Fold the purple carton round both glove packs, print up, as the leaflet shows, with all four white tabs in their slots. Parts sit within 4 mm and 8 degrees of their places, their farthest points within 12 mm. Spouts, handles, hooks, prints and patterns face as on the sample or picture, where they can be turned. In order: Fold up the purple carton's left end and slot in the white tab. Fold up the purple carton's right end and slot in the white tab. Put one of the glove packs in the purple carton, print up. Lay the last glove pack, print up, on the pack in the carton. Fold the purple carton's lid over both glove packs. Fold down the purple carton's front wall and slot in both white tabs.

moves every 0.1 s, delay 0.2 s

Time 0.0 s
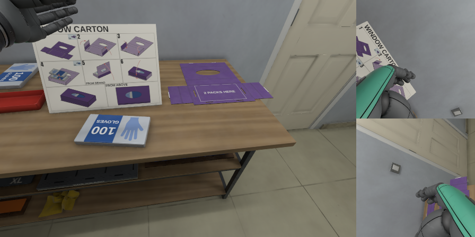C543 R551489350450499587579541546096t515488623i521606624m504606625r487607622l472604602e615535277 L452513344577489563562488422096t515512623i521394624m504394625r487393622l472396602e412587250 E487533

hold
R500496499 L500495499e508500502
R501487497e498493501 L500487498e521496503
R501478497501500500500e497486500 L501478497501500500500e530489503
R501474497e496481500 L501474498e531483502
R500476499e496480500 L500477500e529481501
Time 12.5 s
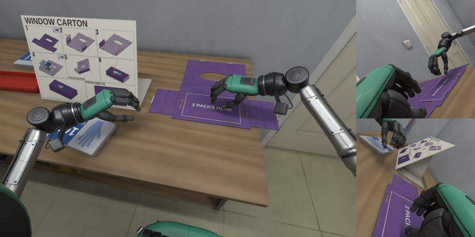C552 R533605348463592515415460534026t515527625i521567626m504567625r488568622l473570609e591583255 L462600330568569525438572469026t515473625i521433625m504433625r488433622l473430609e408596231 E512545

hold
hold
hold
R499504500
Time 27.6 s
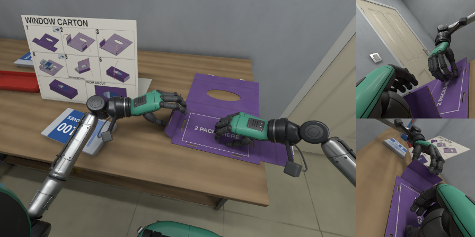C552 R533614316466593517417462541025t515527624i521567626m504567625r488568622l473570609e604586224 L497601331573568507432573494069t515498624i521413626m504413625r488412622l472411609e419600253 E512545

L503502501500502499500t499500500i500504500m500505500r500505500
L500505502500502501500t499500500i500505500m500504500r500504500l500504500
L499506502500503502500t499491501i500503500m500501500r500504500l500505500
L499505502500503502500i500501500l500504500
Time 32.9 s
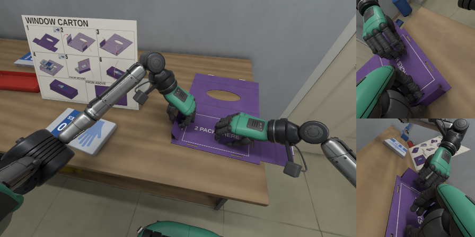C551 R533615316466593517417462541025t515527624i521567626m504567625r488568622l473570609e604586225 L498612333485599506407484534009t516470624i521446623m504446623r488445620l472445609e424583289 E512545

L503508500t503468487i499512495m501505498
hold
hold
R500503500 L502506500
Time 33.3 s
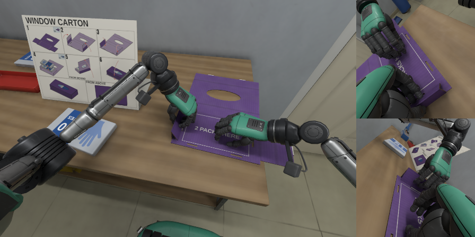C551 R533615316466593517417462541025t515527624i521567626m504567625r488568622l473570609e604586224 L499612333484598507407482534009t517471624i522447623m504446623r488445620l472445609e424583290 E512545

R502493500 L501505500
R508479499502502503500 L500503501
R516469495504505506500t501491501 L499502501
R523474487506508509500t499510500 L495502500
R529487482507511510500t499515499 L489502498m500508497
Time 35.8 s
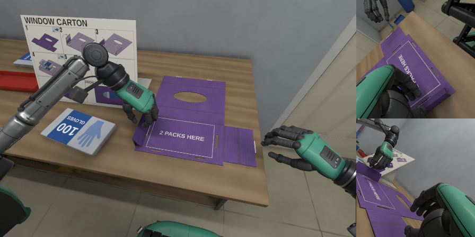C552 R559602302451571551451429551026t516526624i521567626m504567625r488568622l473570609e597583183 L472601325491600503403491524021t515474624i519438624m503437624r488437620l472437609e399578275 E512545

L536508483497489479500m501499501r500498501
L527516487498491484500
L515519493499495491500
L506516497
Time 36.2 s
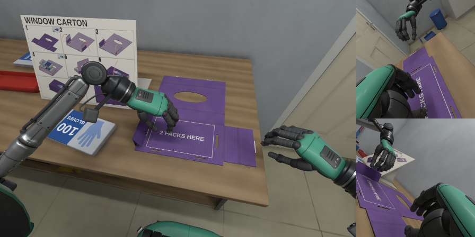C552 R559602302451571551451429551026t516526624i521567626m504567625r488568622l473570609e597583184 L490602316524597499403524506026t515474624i520433625m504433625r488433622l472431609e400586264 E512545

L501510500
hold
L499500500
hold
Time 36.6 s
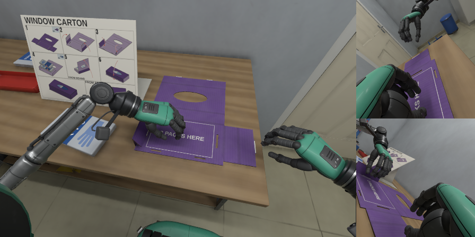C552 R559602302451571551451429551026t516526624i521567626m504567625r488568622l473570609e597583183 L492607316527596499404527504026t515474624i520433625m504433626r488433622l472431609e401588261 E512545

hold
R500503501 L500502500
R500507501 L501506500
R499513502 L502511500499499500500
R498517503500499500500 L502515501
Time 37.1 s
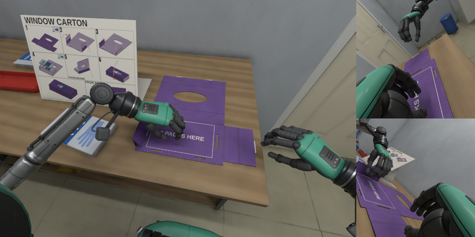C552 R559603302451571551451429551026t516526624i521567626m504567625r488568622l473570609e596583184 L492608316527596499404527504026t515474624i520433625m504433626r488433622l472431609e401588261 E512545

R498520504 L502518501500499499500
R498520503e496506505 L502518501
R496517502 L501514500
R495513501 L500510500t499500501
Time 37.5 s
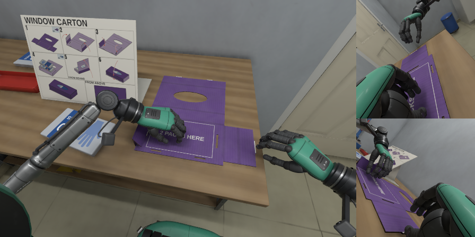C552 R558611303450571550451429551026t516526624i521567626m504567625r488568622l473570609e594587186 L493614316528596499404528503025t516473624i520433625m504433626r488433622l472431609e402590259 E512545

R493507502 L501510500
R492504503
R493502503t500498501 Lt499504502
R496502502t500497501 Lt498505502
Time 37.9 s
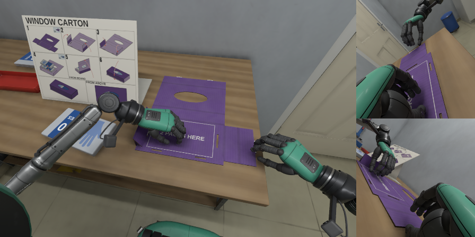C551 R555614304450571551451429550024t515529624i521567626m504567625r488568622l473570609e593588187 L493615317527596499404527503022t516470623i520433625m504433626r488433622l472431609e403590260 E512545

R497502502t500497501
Lt498505502
Rt502496501
Lt498506501
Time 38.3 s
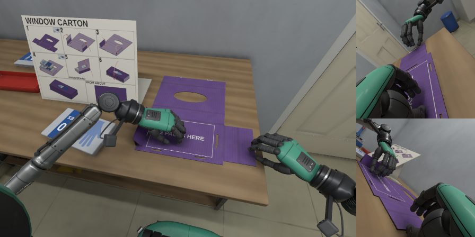C551 R554614305451571551450429551025t514528624i521567626m504567625r488568622l473570609e593588188 L492614317527596499404527503023t516471624i520433625m504433626r488433622l472431609e402589260 E512545

Rt502496501
R496502503
R495500503t503495502 Lt497507502
R494500503
R495499503t504497501
R495497503 Lt497507501
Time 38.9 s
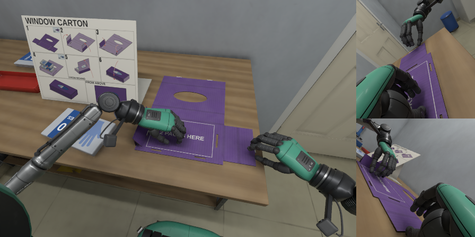C551 R553613305451571551450430551028t513524625i521567626m504567625r488568622l473570609e593588188 L493614317527596500404527503024t515472625i520433625m504433626r488433622l472431609e402589260 E512545

R494493503t506500500
R492487503t506503500 Lt497508501
R489482503501500502500t507507500 L501511500
R482482503502499503500t508510499
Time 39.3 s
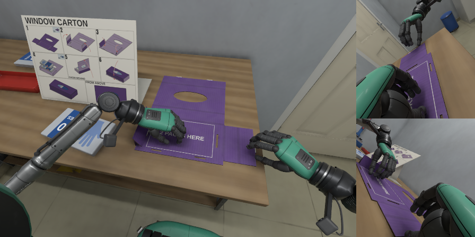C551 R552610305451571551450430551035t511517625i521567626m504567625r488568622l473570609e594587188 L493614317527596499404527503024t516472624i520433625m504433626r488433622l472431609e402589260 E512545

R475485504504499505500t510514499
R469493506505500506500t513519498 Lt497507501
R467501507505500507500t518523498e479516504
R472508506503499507500t519521497 Lt500503501
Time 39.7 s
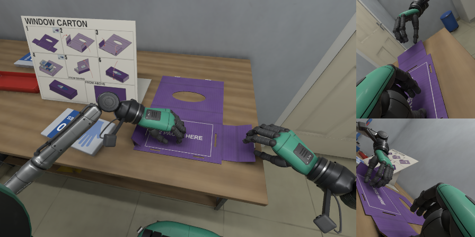C551 R545604307449567554452426547036t505517625i521567626m504567625r488568622l473570609e593588189 L492614317526596500404526503028t512477625i520433625m504433626r488433622l472431609e402589260 E512545

R482510505502499505500t515504499i500503500m500503501r500503500l500503500 Lt502504501
R500502502500500501500t507492500i500509500m500509500r500509500l500509500 Lt502505501
R513498499497500498500t504481501i500514500m500514500r500511500l500514500 Lt502507501
R518501499495500496500t501473502i500516500m500516500r500513500l501513500 Lt502508502
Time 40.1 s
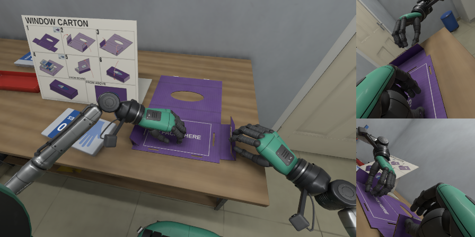C552 R539606307446563556456422544023t523533622i521571626m504571626r488572622l473574609e588592189 L493614317527596500404527503023t513471624i520433625m504433626r488433622l472431609e402589259 E512545

R516507500496500497500t499474501r500512500 Lt503509502
R512511501498500498500t496483500 Lt503510502
R508511501t492496500 Lt504510503
R503509502t493503500l500501500 Lt504511503
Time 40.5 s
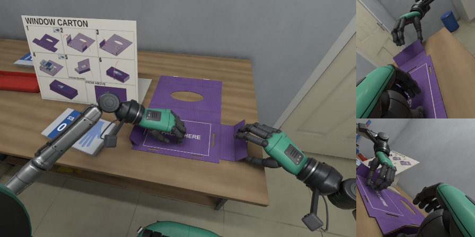C551 R546609307449568552452427548069t522502624i521587626m504587625r488587622l473587609e592589189 L493614317527596500404527503023t513471623i520433625m504433626r488433622l472431609e402590259 E512545

R499507502
R496506503t496501500 Lt505512502
R493504504l499502500
R492502505 Lt505512502
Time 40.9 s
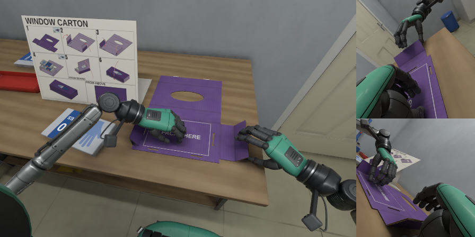C551 R545611307449568552452427548062t515510624i521587626m504587625r488588622l473588609e591590190 L493614317527596500404527503023t513472624i520433625m504433626r488433622l472431609e402590260 E512545

R490501505t499495501 Lt506512502
R489500505t500494501
R489499505t500493500 Lt506513502
R491496504t501493500e504499504
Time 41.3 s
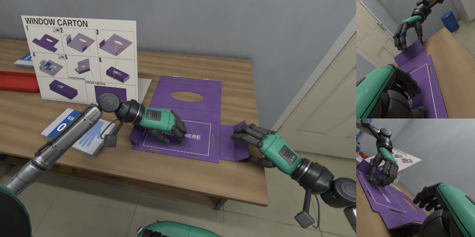C551 R542611308449568552452427548062t513510625i521587626m504587625r488588622l472590609e591591191 L493614317527596500404527503023t514472624i520433625m504433626r488433622l472431609e402590260 E512545

R494493503t502494499
R495488502 Lt506514502
R493484502t501501500 Lt506514502
R489481503t501503500
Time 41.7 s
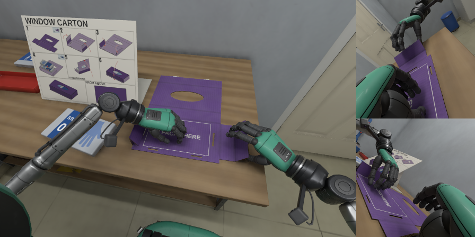C551 R539608309449568552452427549070t514502624i521587626m504587625r488588622l472590609e593590193 L493614317527596500404527503024t514472624i520433625m504433626r488433622l472431609e402590259 E512545

R489481503t501505501
R502491500t502506501 Lt507514502
R517505497t502507501
R521519496t502506500 Lt507515502
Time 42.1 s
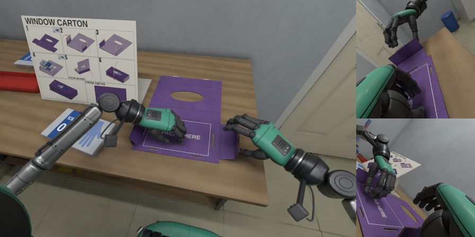C551 R537602310449568552452427548069t514503624i521587626m504587625r488588622l472590609e597588194 L493614317527596500404527503024t515472624i520433625m504433626r488433622l472431609e402590259 E512545

R516524498t502505500
R509518499t500500499
Rt499498500
hold
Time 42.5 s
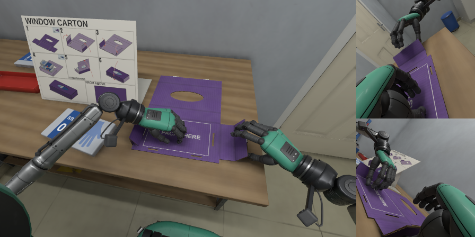C551 R543609308448568552452426548063t516509625i521587626m504587625r488588622l472590609e592590191 L493614317527596500404527503024t515473624i520433625m504433626r488433622l472431609e402590260 E512545

R500501501
R499501502
R495503505 Lt507515502
R491504508499499500500
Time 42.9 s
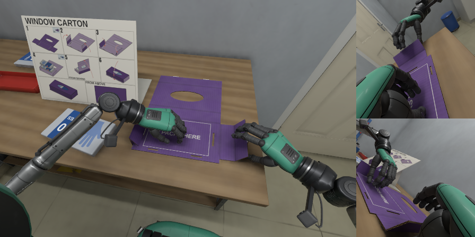C551 R543610308448568552452427548065t515507625i521587626m504587625r488588622l472590609e592590191 L493614317527596500404527503024t515473624i520433625m504433626r488433622l472431609e402590260 E512545

R489504508
R490503505t500499500e503501507
R490502503
R490501502t501497500
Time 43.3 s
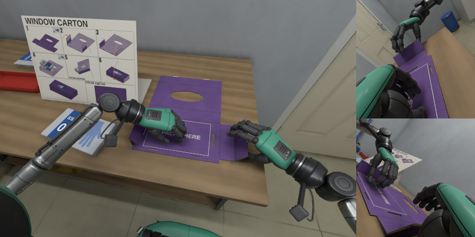C551 R539611311448569551452427548063t514509625i521587626m504587625r488588622l472590609e592591194 L493614317527596500404527503024t515473624i520433625m504433626r488433622l472431609e402590260 E512545

R492498502t502496500 Lt508516502
R493494502 Lt508515502
R493489502t505499500
R491484501
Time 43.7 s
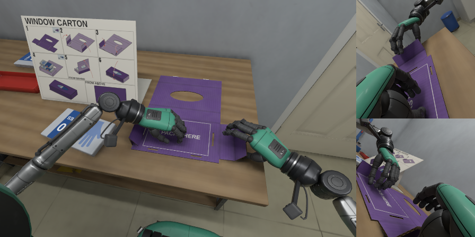C551 R537609311449569551451428549069t512503624i521587626m504587625r488588622l472590609e593591196 L493614317527596500404527503025t515473624i520433625m504433626r488433622l472431609e402590260 E512545

R487481502t506504501
R487482502t507506501
R499492500t508508501
R514505497t508509501
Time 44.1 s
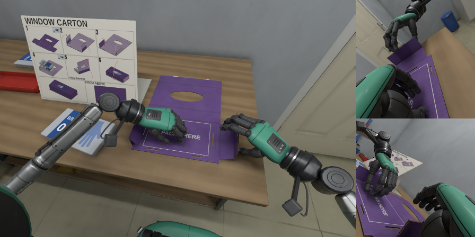C551 R534603312449569551451428549071t512501624i521587626m504587625r488588622l472590609e597589198 L493614317527596500404527503025t515473624i520433625m504433626r488433622l472431609e402590260 E512545

R520517496t507507500
R517523497t504505500
R509517499t501503500
R503507500t497499500
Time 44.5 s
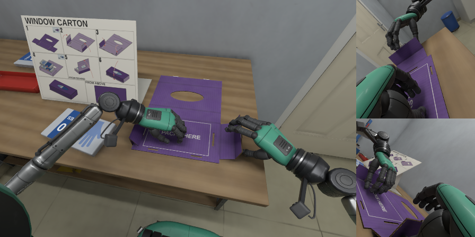C551 R540608311448568551452427548063t520509624i521587626m504587625r488588622l472590609e594590194 L493614317527596500404527503024t515473624i520433625m504433626r488433622l472431609e402590260 E512545

Rt495497500
hold
R499501501t498498500
R496501501500500499500
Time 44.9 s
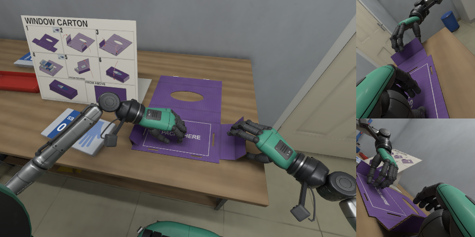C551 R541610310448568551452427548064t516508624i521587626m504587625r488588622l472590609e593591194 L493614317527596500404527503024t515473624i520433625m504433626r488433622l472431609e402590260 E512545

R492501502499500498500
R487498504498499497500
R483494505497496497500e517494518
R482488507498491498500e516496525
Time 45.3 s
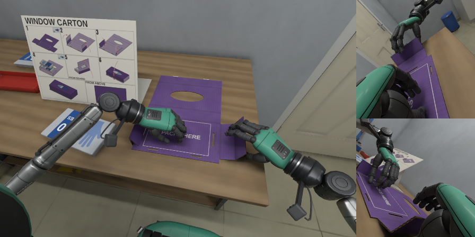C551 R538610311450570550450429549065t515507624i521587626m504587625r488588622l472590609e594590196 L493614317527596500404527503024t515473624i520433625m504433626r488433622l472431609e402590260 E512545

R482484507499487500500
R481484507502486503500
R481487506504487506500t501505500
R484491505504491507500
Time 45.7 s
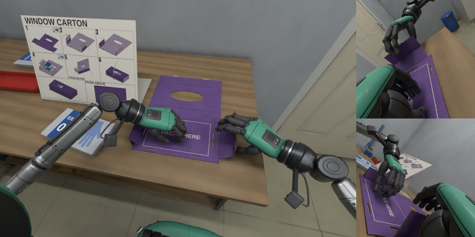C552 R530604313441570540442429539070t515502624i521587626m504587625r488588622l472590609e598590206 L493614317527596500404527503025t515473624i520433625m504433626r488433622l472431609e402590260 E512545

R488495504503495506500t500503501i500498500m500497500r500498500l500498500
R494498503502497503500t500502501i500496500m500495500r500495500l500496500
R498501501i500496500m500495500l500496500
R501504501500498499500t499500500i500496500m500496500r500495500l500496500
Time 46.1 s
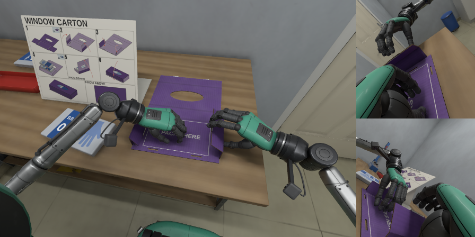C552 R526601314434565538443424532067t516501625i521584626m504583626r488585622l472586609e594594210 L493614317527596500404527504025t515473624i520433625m504433626r488433622l472431609e402590260 E512545

R501506501499497498500t499504500i500499500m500500499r500495500l500495500
R501506501t500507501i500499500m500500499
R501504501499498499500t501509501i500498500m500499500r500497500l500497500
R500503501498498497500t500508500i500497500m500498500r500498500
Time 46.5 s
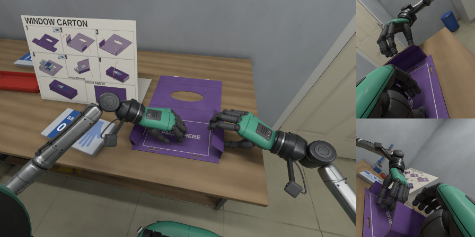C552 R526603314435567535441426531062t515505625i521582626m504582625r488579622l473580609e595594212 L493614317527596500404527503025t515473624i520433625m504433626r488433622l472431609e402590260 E512545

R499503502497496495500r500498500 Lt507514501
R499503503496494491500t500505500i500497500m500498500r500497500l500498500
R500504504495492488500t500506500i500496500m500496500r500497500l500497500
R500505504494492486500i500495500r500497500l500497500
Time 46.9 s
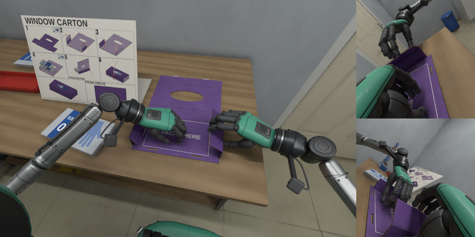C552 R527604314438573529434431530057t516509625i521580626m504580625r488577622l472579609e598592216 L493614317527596500404527503025t515473623i520433625m504433626r488433622l472431609e402590260 E512545

R500505504494491485500t499506499i500495499m500496500r500497500l500497500
R500505504495491484500t499506499i500495499m500495499r500497500l500497500 Lt507514503
R499505504495491484500t499506499i500495499m500495499r500496500l500496500
R499505503495492484500t499507500i500495500m500494500r500496500l500496500
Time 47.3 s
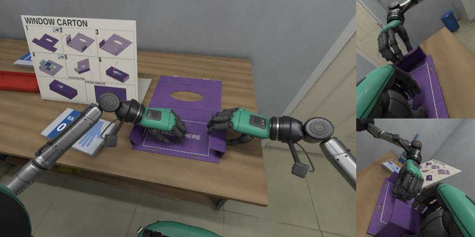C552 R527607315452586516418450526049t516512624i521576625m504577625r488573622l472575609e602587227 L493614317527596500404527503025t515473623i520433625m504433626r488433622l472431609e402590259 E512545

R498505503495493483500t499507500i500495500m500494500
R497506502496494483500t499509499i500495499m500493499r500497500l500497500
R496506502496496482500t499510498i500494499m500492498r500497500l500497500
R495507502496498482500t499511498i500494499m500492498r500497500l500497500
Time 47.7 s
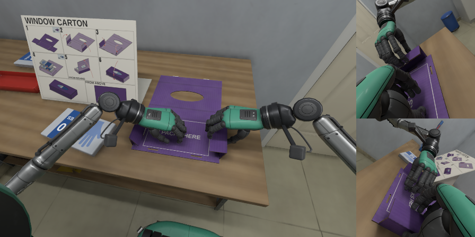C552 R528610315476597505405475519040t516517624i521571625m504573625r488568622l472570609e602583238 L493614317527596500404527503024t515473624i520433625m504433626r488433622l472431609e402590259 E512545

R494507502496499483500t499511499m501492499
R495506502497500487500t499513498i500494499m501492498r500498500l500498500
R496504501499500491500t499514498i500494499m500492498r500498500l500498500 Lt506514502
R498502501t500516497i500493499m500492498r500497500l500497500
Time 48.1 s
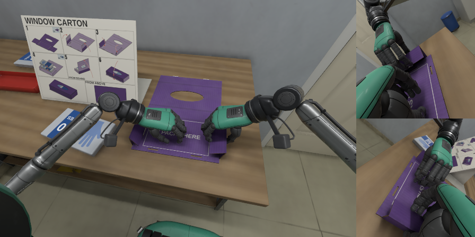C552 R527612315496600500402496518035t516519624i521568624m504570625r488565622l472568609e600581247 L493614317527596500404527503024t515473624i520433625m504433626r488433622l472431609e402590259 E512545

R499501501500499499500t500517497m500492498r500497499
R500501501500498500500t501518497i499493499r500497499l500498500
R501501500500497500500t501520496i499492498m500491497l500498500
R501500500500496501500t501521496i499490498m500490497 Lt506513503
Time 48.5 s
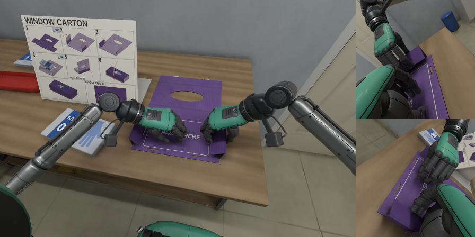C551 R527613315501600500401501517032t515521624i521566625m504568626r488563621l472565609e599580249 L493614317527596500404527503025t515473624i520433625m504433626r488433622l472431609e402590260 E512545

R501500500500496501500t500522495i500489497m501489496l500498500
R500500500500497501500
R500500500500498501500t500522494i500488496m501488495r500498500 Lt505513502
R500499500t499523494i500487496
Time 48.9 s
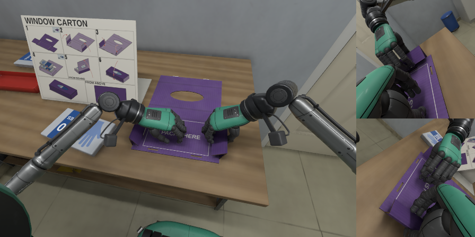C552 R528613315501600500401501513029t516523624i521566625m504567626r488561621l472562609e600580249 L493614317527596500404527503024t515472625i520433625m504433626r488433622l472431609e402590259 E512545

R501499500
R502498499t499524493i499486495m500487494r500498499 Lt505514501
R504498499
R504498500t499525492i500484495m501486494r500497499
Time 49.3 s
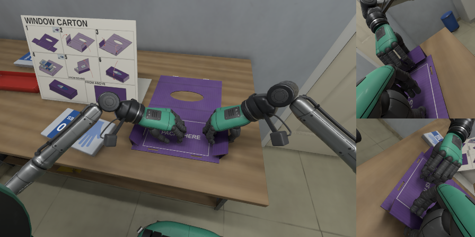C552 R529613315501600500401501512027t516525624i521566625m504567626r488560621l472562609e600580248 L493614317527596500404527503024t515472624i520433625m504433626r488433622l472431609e402589259 E512545

R503497501t501521494i500488496m501490496r500499500 Lt504514502
R500499501500500499500t502516494i500490497m500496500l500497500 Lt504514502
R499500501499500498500t502519492i499488496m500494499r500499500
R496501501499500496500t501513496i500491498m500496500
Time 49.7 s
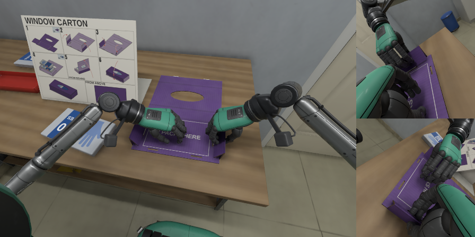C552 R530613315501600500401501512010t516534622i521559623m504559623r488558620l472561609e601580247 L493614317527596500404527503024t515473624i520433625m504433626r488433622l472431609e402590259 E512545

R495502501499500495500t501515495i500490497m500494499l500496500
R492504502499500493500t501517494i500489497m500494499
R491505502499500492500t502521492i499488496m500494499
R491506502499500492500t502526490i499488496m500494499r500499500
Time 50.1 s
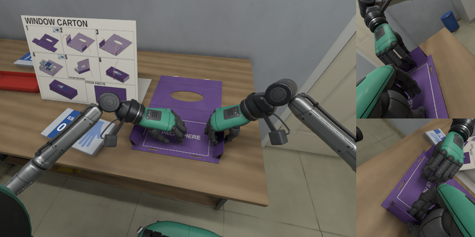C551 R529613315507600499401507512010t516532623i521556624m504557624r488557620l472557609e599579251 L493614317527596500404527503025t515473624i520433625m504433626r488433622l472431609e402590260 E512545

R493507502499500493500t503531487
R494507502499500495500r500499500
R495507502t503531488i500489495m500494498r500499500
R495507501499499499500t503531487r500499500 Lt505512503
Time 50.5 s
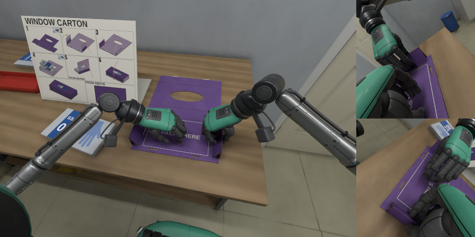C551 R527613316517599499402517512010t516529624i520554624m504555624r488556620l472556609e596579255 L493614317527596500404527503025t514474624i520433625m504433626r488433622l472431609e402590260 E512545

R496507501r500499500
hold
hold
R498504501 L500504499
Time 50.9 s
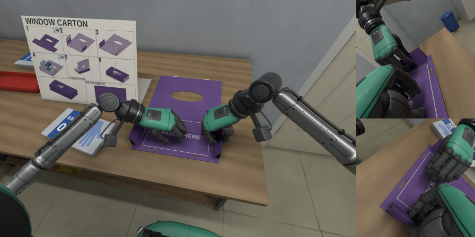C551 R527613316518598499402518512010t517529624i521553623m504554624r488555620l472556609e596579256 L493614317527596500404527503024t514473625i520433625m504433626r488433622l472431609e402590260 E512545

R500501501 L501497501498500499500
L505489513496501499500
Rt502530487i499488494m501493496r500499500 L510484526494502500500t503507500
L516487538492503500500t498495499
R501502499 L519495544490503501500t497490498
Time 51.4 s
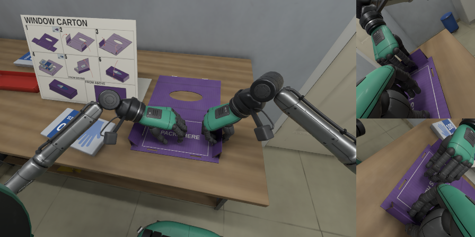C552 R528613315517598499402517511010t516531623i521555624m504556624r488555620l472556609e597578255 L495610321527596495404527504036t519485627i520433625m504433626r488433622l472431609e406589266 E512545

Rt502528489i499486494m501491496r500499500 L520500548490503501500t497491498
L519502546491503501500t498494499
L514510533494502501500
L508517518496501501500
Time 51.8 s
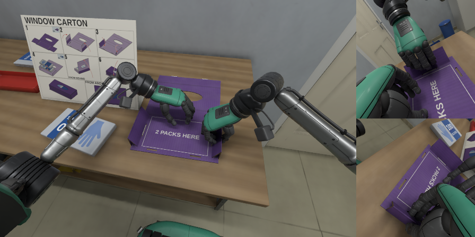C552 R528613315517599499402517511010t517531623i522556624m504557624r488554620l472556609e597578254 L503609339525595480404526505026t515475625i520433625m504433626r488433622l472431609e423586284 E512545

L503518507
R500502499499500499500 L500512502500500500500
R499502501495500500500 L499507500
R499500504491500501500
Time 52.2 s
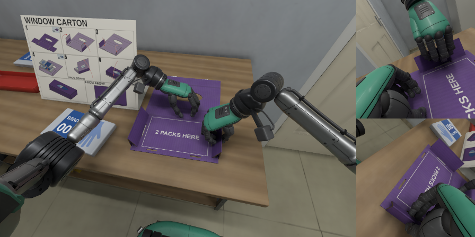C552 R528613315517599499402517511010t517531624i522556624m504557625r488553620l472556609e597578255 L505614344524594476403526505024t516473625i520433625m504433626r488433622l472431609e428585288 E512545

R501493508483500503500 Lt498502500
R503485512477500504500 Lt498503500
R504482516472500504500
R504483518471500505500
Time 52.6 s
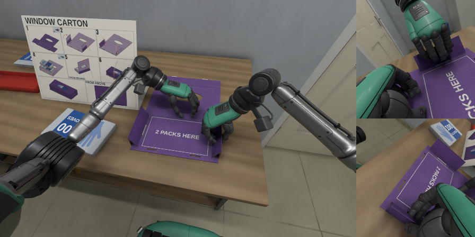C551 R528611317514597482402516509010t518531624i522555624m504556624r488553620l472556609e592577262 L505614344524594477403525505023t516472624i520433625m504433626r488433622l472431609e428585289 E512545

R503485519472500505500t501528488m500490495r500498500 Lt498504501
R502487518473499504500e466473534 Lt498505502
R501491514479499503500e473473528 Lt499506502
R500494510487500502500e483478518
